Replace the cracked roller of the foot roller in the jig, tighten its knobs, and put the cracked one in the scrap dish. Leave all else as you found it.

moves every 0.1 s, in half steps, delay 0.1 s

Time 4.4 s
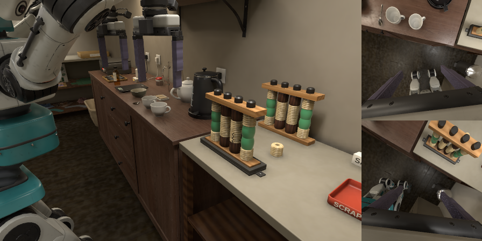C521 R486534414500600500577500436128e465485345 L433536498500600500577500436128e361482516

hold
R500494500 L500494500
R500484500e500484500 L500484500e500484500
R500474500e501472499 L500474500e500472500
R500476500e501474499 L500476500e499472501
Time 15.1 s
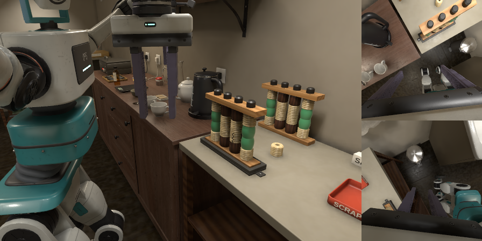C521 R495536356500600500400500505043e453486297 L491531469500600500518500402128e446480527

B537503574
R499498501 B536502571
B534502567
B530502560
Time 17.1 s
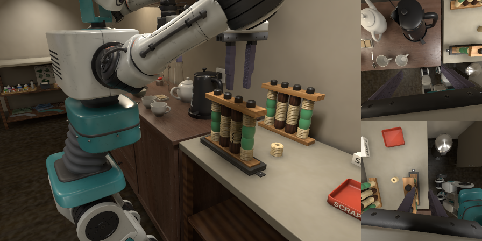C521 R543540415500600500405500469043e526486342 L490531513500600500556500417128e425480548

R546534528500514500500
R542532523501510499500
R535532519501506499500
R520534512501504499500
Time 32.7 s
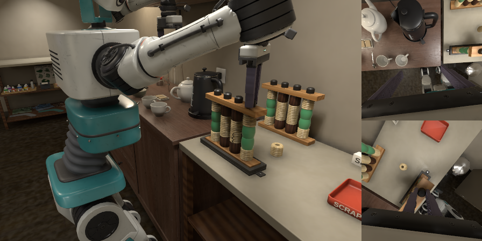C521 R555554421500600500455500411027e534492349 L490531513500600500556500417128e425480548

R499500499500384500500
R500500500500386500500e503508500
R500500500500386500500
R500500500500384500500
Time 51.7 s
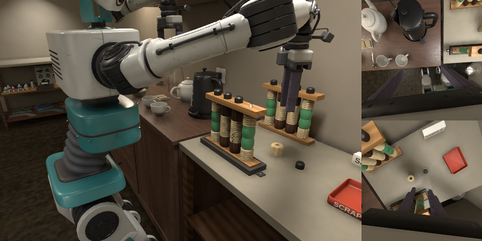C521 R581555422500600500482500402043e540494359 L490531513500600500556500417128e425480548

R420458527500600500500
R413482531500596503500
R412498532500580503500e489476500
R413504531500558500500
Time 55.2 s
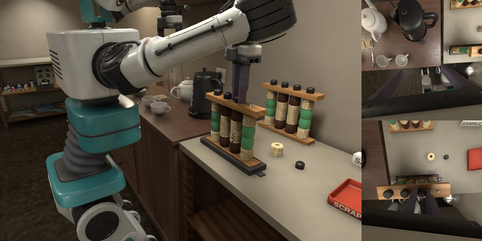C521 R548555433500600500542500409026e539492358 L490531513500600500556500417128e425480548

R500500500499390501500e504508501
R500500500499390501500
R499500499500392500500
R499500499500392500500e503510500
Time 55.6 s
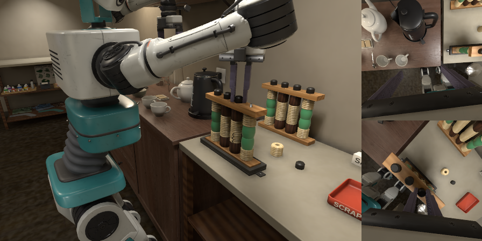C521 R548555433500600500595500470026e540494359 L490531513500600500556500417128e425480548

R499500499500390500500
R499500499500390500500
R499500499499390501500e504508501
R500500500499390501500
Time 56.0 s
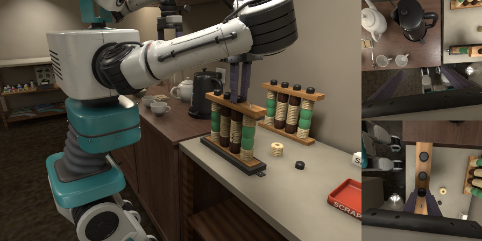C521 R548554433500600500586500551026e541497359 L490531513500600500556500417128e425480548

R499500499499390501500e503506500
R499500499500390500500
R499500499500390500500
R500500500499390501500e503506503
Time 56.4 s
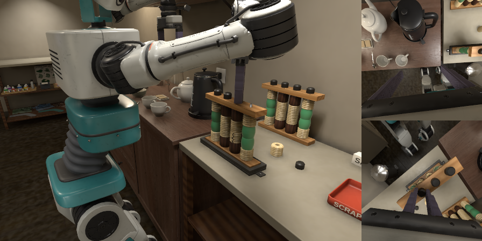C521 R548554433500600500520500598026e541499359 L490531513500600500556500417128e425479548

R500500500499390501500
R499500499500390500500
R499500499500390500500e501506501
R500500500500390500500
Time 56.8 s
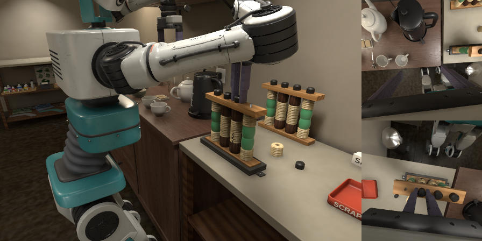C521 R548554433500600500440500580026e542501359 L490531513500600500556500417128e425480548

R500500500500398500511
R500500500500436500500
R500500500500478500500
hold
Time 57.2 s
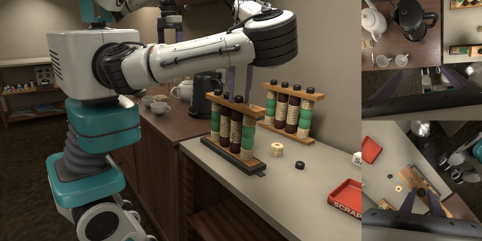C521 R548554433500600500406500533037e543503360 L490531513500600500556500417128e425480548

R500500500500508500500
R500500500500548500500e497490497
R500500500500592500500
R500500500500612500500
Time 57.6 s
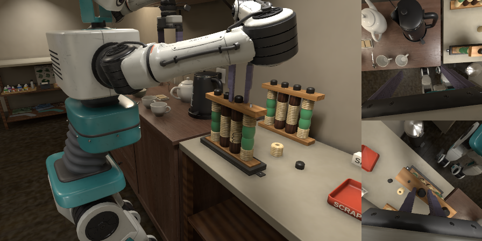C521 R548554433500600500417500555037e542502360 L490531513500600500556500417128e425480548

R500500500500616500500e496488499
R500500500500616500500
R499498501500616500500
R500500500500616500500e497490500
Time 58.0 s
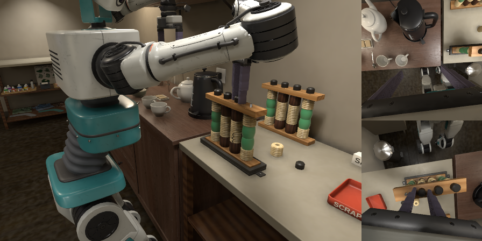C521 R548554433500600500490500599037e542500359 L490531513500600500556500417128e425480548

R500500500500614500500
R500500500500614500500
R500500500500616500500e496486501
R500500500500616500500
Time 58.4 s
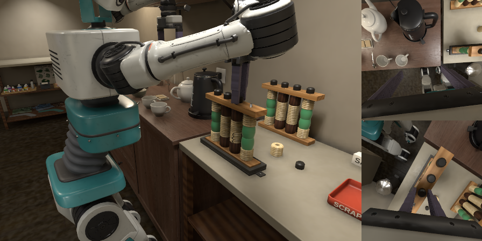C521 R548554433500600500570500572037e541499359 L490531513500600500556500417128e425480548

R500500500500614500500
R500500500499614501500e496486501
R500500500499616501500
R500500500500616500500
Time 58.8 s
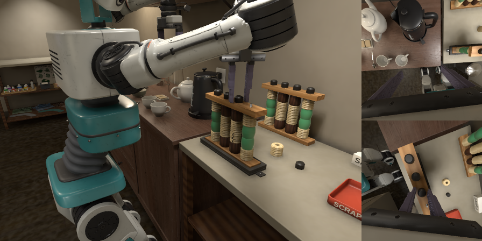C521 R548554433500600500600500492037e540496359 L490531513500600500556500417128e425480548

R500500500500616500500e496488499
R500500500500616500500
R500500500500614500500
R500500500500614500500e494488500
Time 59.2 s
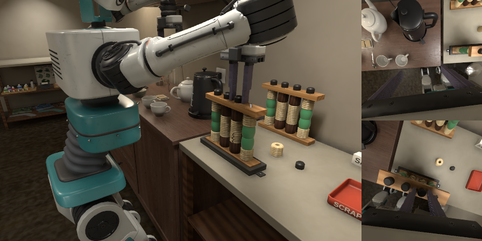C521 R548554433500600500557500418037e539493359 L490531513500600500556500417128e425479548

R500500500500616500500
R500500500500616500500e493484501
R500500500500614500500
R500498500500614500500
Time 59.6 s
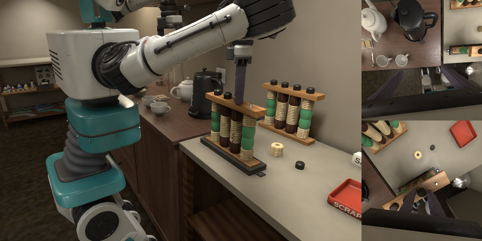C521 R548554433500600500473500404037e538490359 L490531513500600500556500417128e425480548

R500500500500608500463e493484498
R500500500500568500500
hold
hold
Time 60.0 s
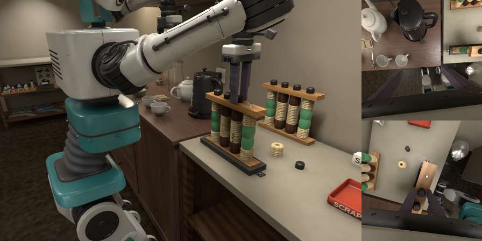C521 R548554433500600500422500438037e537487359 L490531513500600500556500417128e425479548

hold
R499500499500500500500
hold
hold
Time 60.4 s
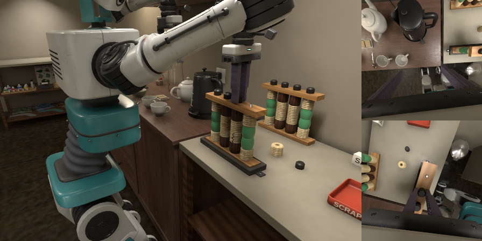C521 R548554433500600500422500438026e537487359 L490531513500600500556500417128e425480548

hold
R500500500500450500500
R500500500500402500500
R500500500500386500500e504512499
R500500500500386500500
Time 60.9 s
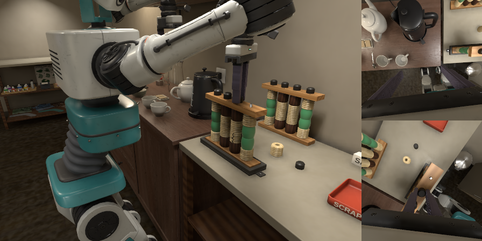C521 R548554433500600500449500414026e538489359 L490531513500600500556500417128e425480548

R499500499501386501500
R499500499501384501500e504512499
R500500500500384500500
R500500500500384500500
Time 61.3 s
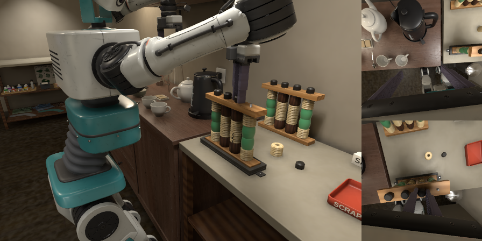C521 R548554433500600500534500406026e539492359 L490531513500600500556500417128e425480548

R500500500500384500500e504512499
R500500500500386500500
R500500500500386500500
R500500500500384500500e503508500
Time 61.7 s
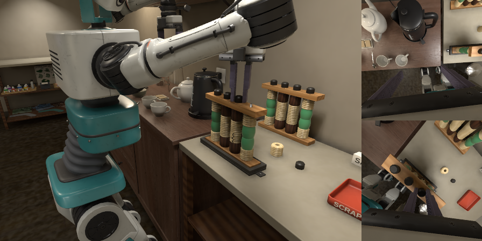C521 R548554433500600500594500466026e540495359 L490531513500600500556500417128e425480548

R499500499500384500500
R497500500500384500500
R499500501499384501500e504508501
R500500500499384501500
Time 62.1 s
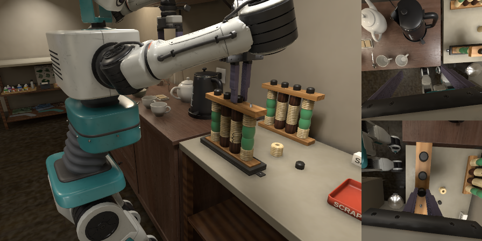C521 R548554433501600500586499551026e541497359 L490531513500600500556500417128e425480548

R497500500499386501500
R499500499499386501500e503508503
R497500500499384501500
R499500499500384500500
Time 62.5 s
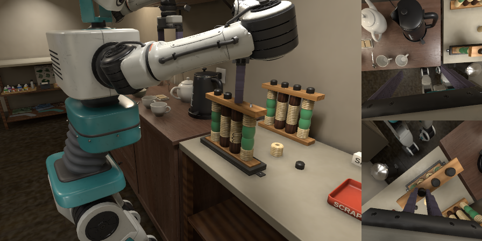C521 R548554433500600500516500599026e541499359 L490532513500600500556500417128e425480548

R499500499500384500500e503506503
R499500499499384501500
R499500499500384500500
R499500499500392500511e501506501
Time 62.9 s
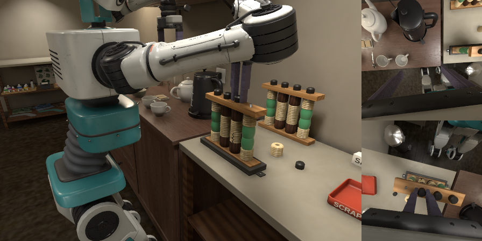C521 R548554433500600500434500575026e542501359 L490531513500600500556500417128e425479548

R500500500500434500500
R500500500500478500500
hold
R500500500500500500500
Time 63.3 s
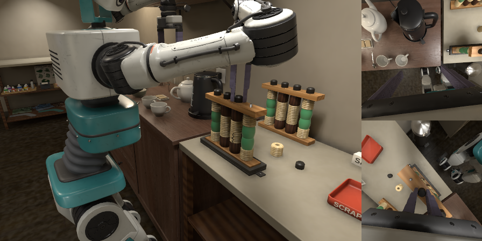C521 R548554433500600500406500533027e542502360 L490531513500600500556500417128e425480548

R500500500
R500500500500508500500
R500500500500550500500
R500500500500592500500
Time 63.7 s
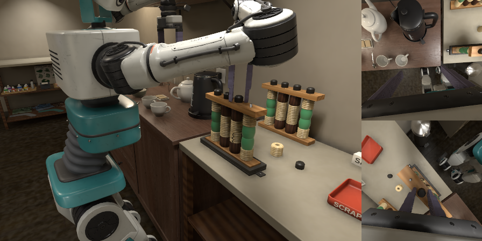C521 R548554433500600500406500535037e542502359 L490531513500600500556500417128e425480548

R500500500500610500500e497488500
R500500500500616500500
R500500500500616500500
R500500500500616500500e496488499
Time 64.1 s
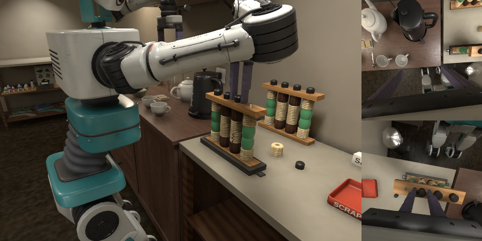C521 R548554433500600500458500591037e542501359 L490531513500600500556500417128e425479548

R500500500500616500500
R500500500500614500500
R500500500499614501500e497488503
R500500500499616501500
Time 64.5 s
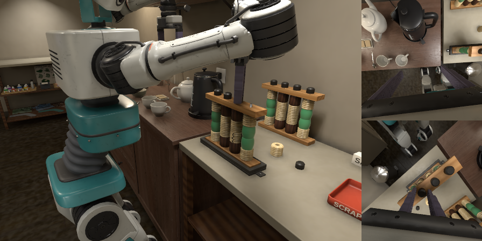C521 R548554433500600500543500590037e541499359 L490531513500600500556500417128e425480548

R500498500500616500500
R500500500500614500500e494486497
R500500500500614500500
R500500500500616500500
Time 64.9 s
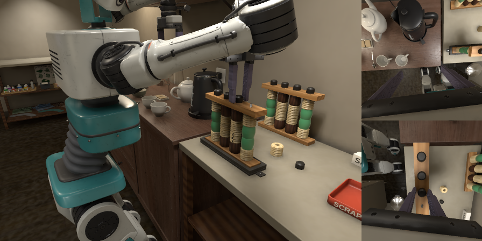C521 R548554433500600500597500525037e540496359 L490531513500600500556500417128e425480548

R500500500500616500500e496488501
R500500500500616500500
R500500500500614500500
R500500500499614501500e496486501
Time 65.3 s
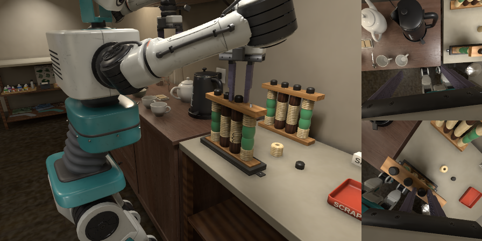C521 R548554433500600500580500441037e539494358 L490531513500600500556500417128e425480548

R500500500499616501500
R500500500500616500500e493484498
R500500500500614500500
R500500500500614500500
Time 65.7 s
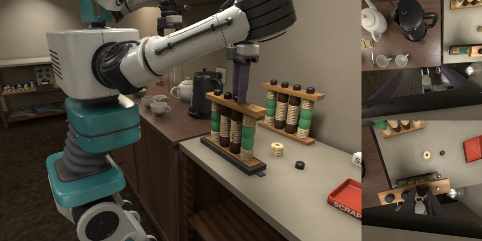C521 R548554433500600500506500400037e538491359 L490531513500600500556500417128e425480548

R500500500500616500500e492484500
R500500500500608500463
R500498500500566500500
R500500500500522500500
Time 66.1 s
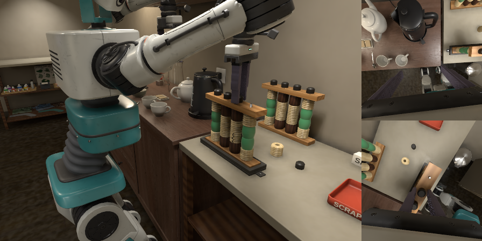C521 R548554433500600500428500430037e537488359 L490531513500600500556500417128e425480548

hold
hold
R499500499500500500500
hold
hold
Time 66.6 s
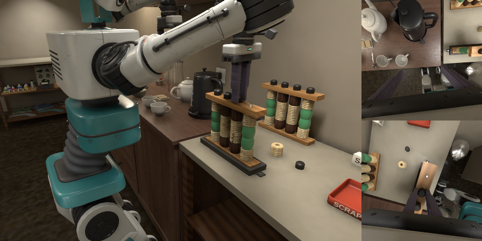C521 R548554433500600500422500438026e537488359 L490531513500600500556500417128e425480548

R500500500500452500500
R500500500500402500500e506510500
R500500500500386500500
R499500499500386500500
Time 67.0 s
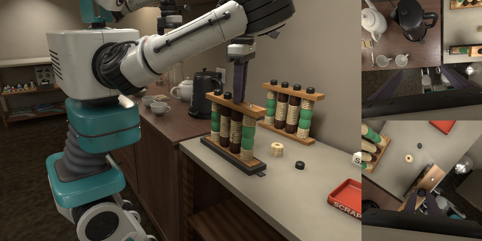C521 R548554433500600500459500409026e537489359 L490531513500600500556500417128e425480548

R499500499500384500500e504512499
R500500500500384500500
R500500500500384500500
R500500500500384500500e506512500
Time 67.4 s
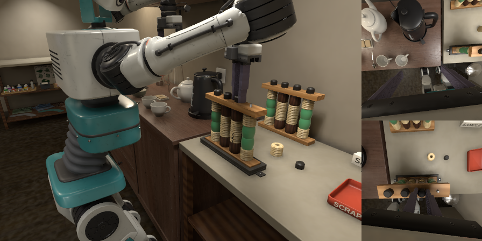C521 R548554433500600500544500410026e539492359 L490531513500600500556500417128e425480548

R499500499500386500500
R499500499500386500500e503510500
R499500499500384500500
R499500499499384501500
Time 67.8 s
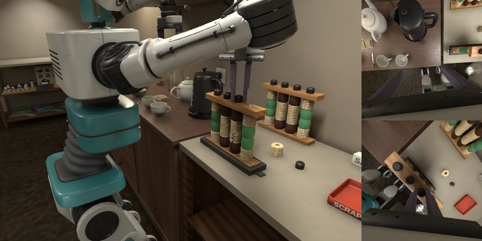C521 R548554433500600500597500476026e540495359 L490532513500600500556500417128e425480548

R500500500499384501500e504508501
R499500499500384500500
R499500499500386500500
R500500500499386501500e504508504
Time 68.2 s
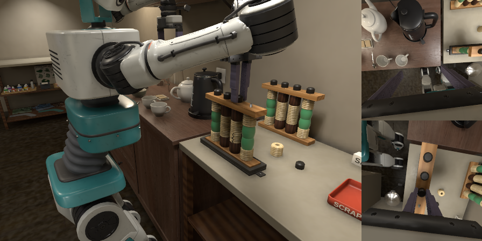C521 R548554433501600500580499560026e541497359 L490531513500600500556500417128e425480548

R500500500499384501500
R499500499500384500500e501506501
R499500499499384501500
R499500499499384501500
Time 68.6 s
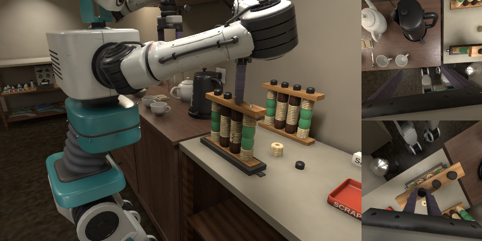C521 R548554433500600500505500600026e541499359 L490532513500600500556500417128e425480548

R499500499500384500500e503508503
R499500499500384500500
R500500500500386500500
R500500500499394501511e503504503
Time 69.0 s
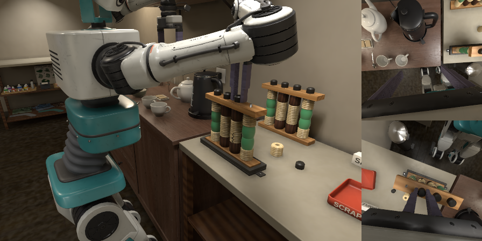C521 R548554433500600500426500567026e542502359 L490531513500600500556500417128e425480548

R500500500500434500500
R499500499500476500500
R500500500
R500500503500508500500
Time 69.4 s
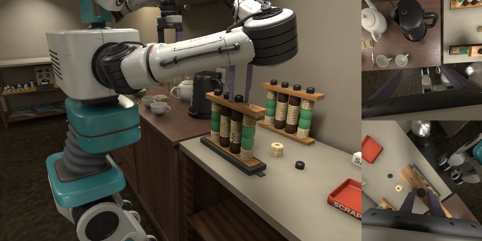C521 R548554433500600500405500532037e542502359 L490531513500600500556500417128e425480548

R501500501500550500500
R500500500500592500500
R500500500500612500500e496486499
R500500500500616500500
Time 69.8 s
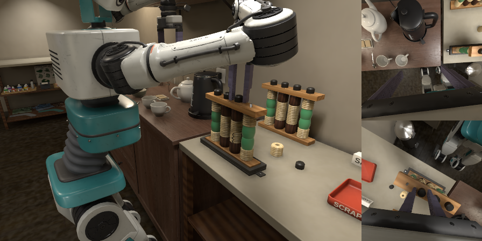C521 R548554433500600500431500572037e542502360 L490531513500600500556500417128e425480548

R500500500500616500500
R500500500500614500500
R500500500500614500500e496486501
R500500500500616500500
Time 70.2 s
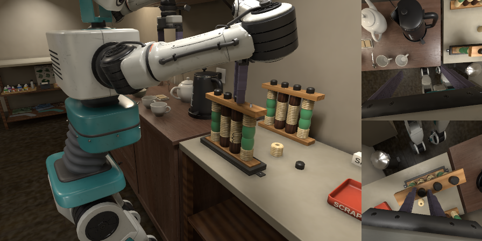C521 R548554433500600500511500599037e542500359 L490531513500600500556500417128e425480548

R499500499500616500500
R500500500499616501500e497488500
R500500500499616501500
R500500500500614500500
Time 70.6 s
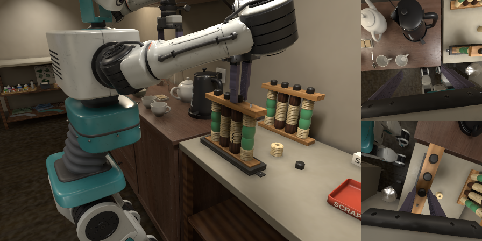C521 R548554433500600500584500554037e541497359 L490531513500600500556500417128e425480548

R500500500500614500500e494488497
R500500500500616500500
R500498500500616500500
R500500500500614500500e494486500
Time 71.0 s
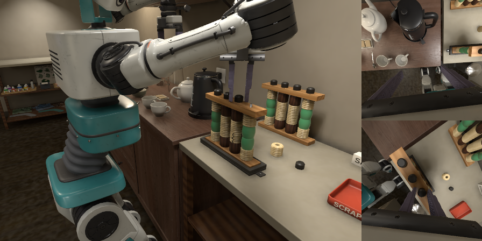C521 R548554433500600500595500470037e540495359 L490531513500600500556500417128e425480548

R500500500500614500500
R500500500500616500500
R500500500500616500500e496486501
R500500500500614500500
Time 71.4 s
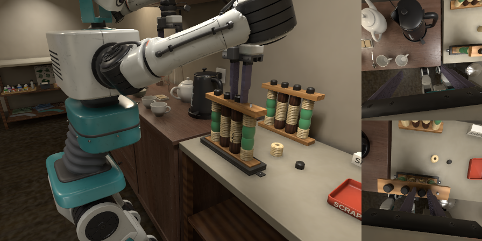C521 R548554433500600500538500407037e539493358 L490531513500600500556500417128e425480548

R500500500500614500500e493484498
R500500500500608500463
R500498500500568500500
hold
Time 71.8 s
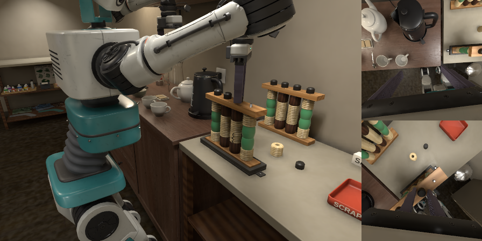C521 R548554433500600500459500409037e538489359 L490531513500600500556500417128e425480548

hold
hold
hold
R500500500500492500500
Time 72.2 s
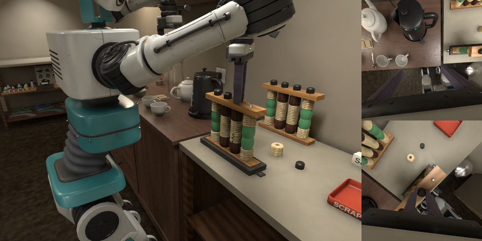C521 R548554433500600500456500410026e538489359 L490531513500600500556500417128e425480548

R500500500500452500500
R500500500500408500500e503508497
R499500499501388501500
R500500500500386500500
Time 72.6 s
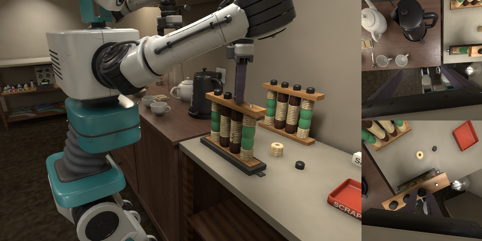C521 R548554433500600500501500400026e538490359 L490531513500600500556500417128e425480548

R500500500500384500500e506512500
R500500500501384501500
R500500500500384500500
R500500500500384500500e503510500
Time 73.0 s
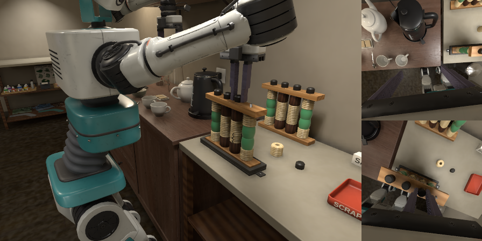C521 R548554433500600500578500437026e539493359 L490531513500600500556500417128e425479548

R500500500501386501500
R500500500500386500500
R499500501500384500500e504510501
R499500501499384501500
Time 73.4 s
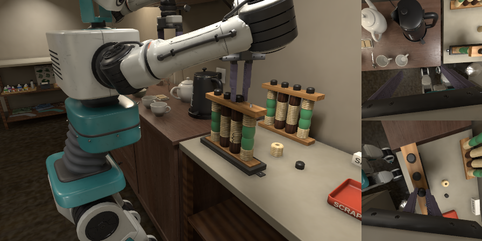C521 R548554433500600500598500520026e540496359 L490531513500600500556500417128e425480548

R497500500499384501500e503506503
R497500500500384500500
R497500500499384501500
R499500501499386501500e504508504
